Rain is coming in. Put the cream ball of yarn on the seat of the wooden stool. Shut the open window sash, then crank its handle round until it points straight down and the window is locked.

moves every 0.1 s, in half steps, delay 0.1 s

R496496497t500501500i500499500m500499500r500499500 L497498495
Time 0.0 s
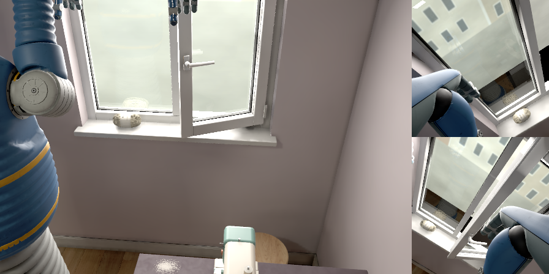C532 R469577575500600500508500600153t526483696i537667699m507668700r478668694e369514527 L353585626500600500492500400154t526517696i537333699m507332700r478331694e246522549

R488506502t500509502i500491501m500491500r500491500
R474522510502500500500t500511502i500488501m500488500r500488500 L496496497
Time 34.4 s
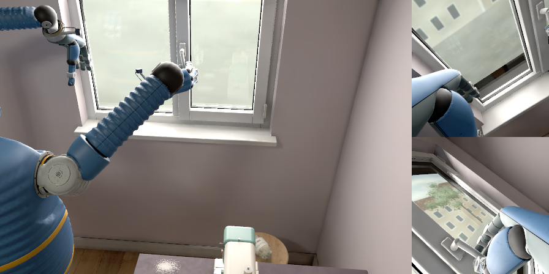C532 R465663672508499600598484492010t527564696i537600702m507600701r478598695e460618526 L353654626500600500492500400154t526517696i537333699m507332700r478331694e245591550

R442484519504488517500
R444482520502488510500
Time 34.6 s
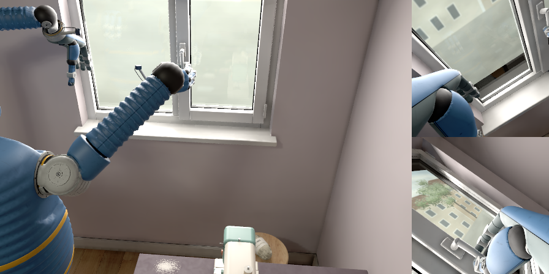C532 R463663672508499600599493492010t527564696i537601702m507600701r478597695e460618525 L353654626500600500492500400154t526517696i537333699m507332700r478331694e245591550

R444482520503486507500
R442482521
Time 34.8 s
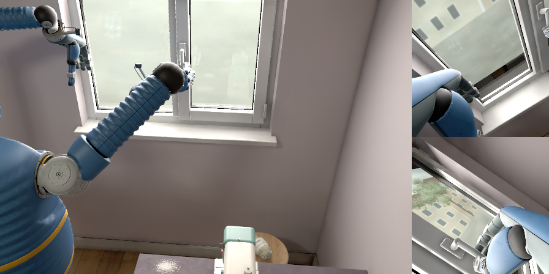C532 R462662672509499600600497491010t527565696i537601702m507601701r478599695e460617525 L353654626500600500492500400154t526517696i537333699m507332700r478331694e244591550

hold
hold
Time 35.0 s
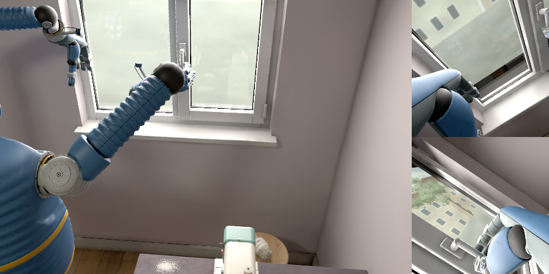C532 R462662672508499600600498492010t527566695i537602702m507602701r477600696e460617525 L353654626500600500492500400154t526517696i537333699m507332700r478331694e244591550

Rr501491497
Rt502515494
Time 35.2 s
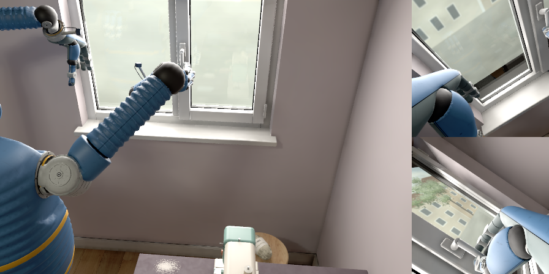C532 R462662672508499600600498492010t527566695i537602702m507602701r477600696e460617525 L353654626500600500492500400154t526517696i537333699m507332700r478331694e244591550

Rt502514494i500477493m500487495r501492497
R455484519504488501500t501507498i500487497m500493498r500496499
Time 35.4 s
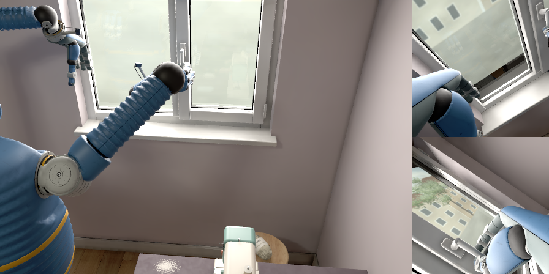C532 R462662672508499600600498492010t527567695i537603703m507603701r478601696e460617525 L353654626500600500492500400154t526517696i537333699m507332700r478331694e244591550

R472486514504492503500t500499500i500499500m500499500r500499500
R491490507504496503500t500497501i499500500m501500500r501500500
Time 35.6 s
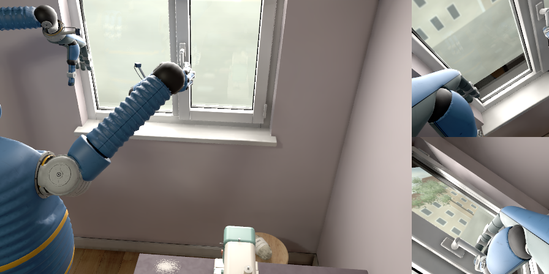C532 R461662672508499600600498492011t527568694i537605703m506605702r477603696e460617525 L353654626500600500492500400154t526517696i537333699m507332700r478331694e244591550

R510492502503498505500t500495501i499500499m501500499r500501500
R517496496t500494501i500500499m500500499r500500499
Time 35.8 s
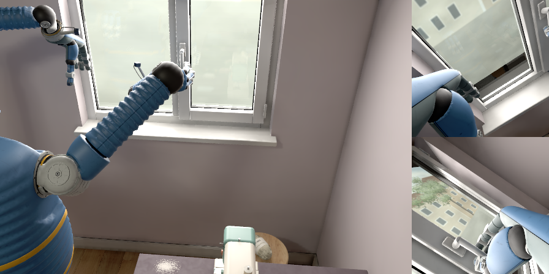C532 R461662673508499600600498492015t527566695i537608703m507608703r477607697e460617525 L351654626500600500493500400154t526517696i537333699m507332700r478331694e244591550

R516496490502500502500t500492501i500500498m500499498r500497498
R514496474502500502500t500486502i500504498m500504498r501502498
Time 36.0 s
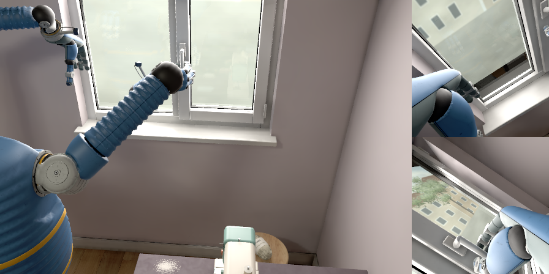C532 R461662674507499600600499493018t527563695i537607702m507607702r477607696e461618525 L351654627500600500493500400154t526517696i537333699m507332700r478331694e244591549

R511494455t500477502i500509498m500512499r501511498
R502494432t500472502i500516499m500517500r501513499 L499496494
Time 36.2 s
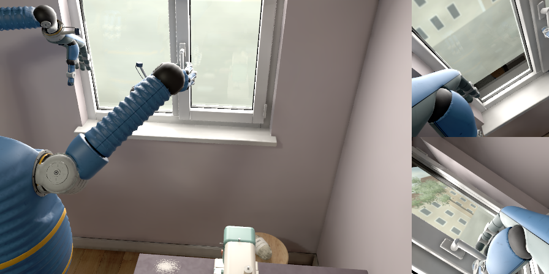C532 R463662671508499600600499492029t527554697i537609701m507609700r478607695e462618523 L353654626500600500492500400154t526517696i537333699m507332700r478331694e246591549

R491494414t500478501m500514500r500514499
R483494410t500487500m500505499
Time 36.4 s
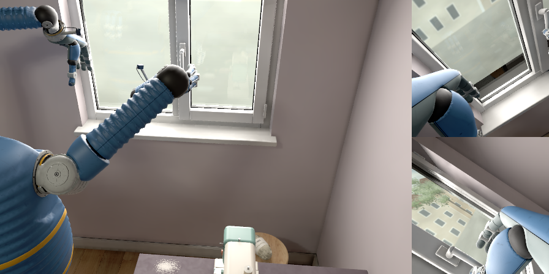C532 R464662664508499600600500492058t527536698i537620700m507621700r478617694e466618518 L354654625500600500492500400154t526517696i537333699m507332700r478331694e247591549

R482496418i500501499
R483496439
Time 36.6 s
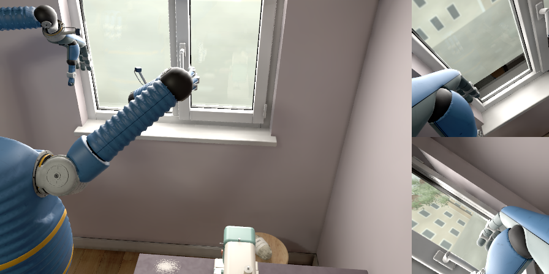C532 R463662655507499600600500493069t527529698i537623700m507624700r478623693e469618511 L353654625500600500492500400154t526517696i537333699m507332700r478331694e246591549

R489496456
R494496473
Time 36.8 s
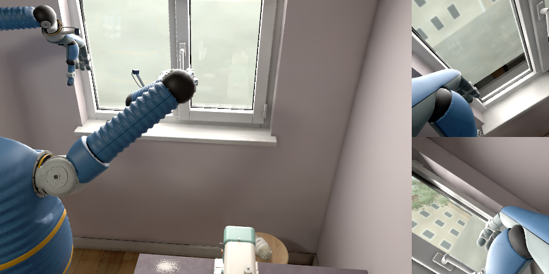C532 R462662649507499600600500493069t527528698i537623699m507623699r478623693e471618507 L352654626500600500492500400154t526517696i537333699m507332700r478331694e246591549

hold
hold
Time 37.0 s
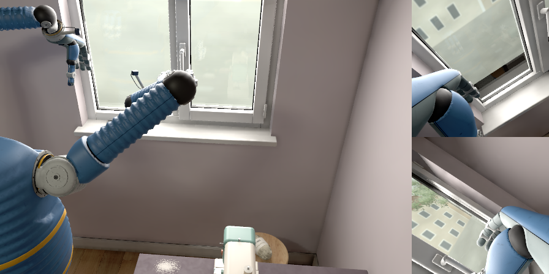C532 R462662647507499600600500493069t527528698i537623699m507623699r478623693e472618505 L353654626500600500492500400154t526517696i537333699m507332700r478331694e246591550

hold
R496494497
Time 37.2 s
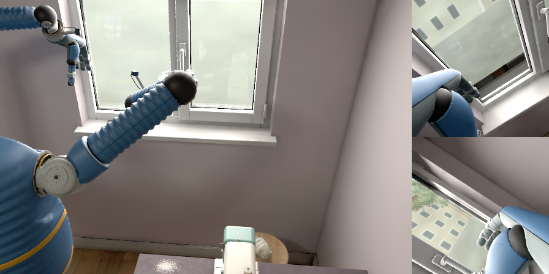C532 R462662647507498600600500493069t527528698i537623699m507623699r478623693e473618505 L353654626500600500492500400154t526517696i537333699m507332700r478331694e246591550

hold
hold
R499496496
